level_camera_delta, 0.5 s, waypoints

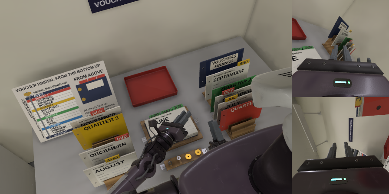R 187 816 428, -29 -57 77, -19 82 54, 25. L 90 831 486, 62 5 78, 65 -60 -48, 16. Base. Camera 1034, -7 82 57, 100 9 0

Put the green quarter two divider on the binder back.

R502501501500501501500 L559477568505565556500 B500500500
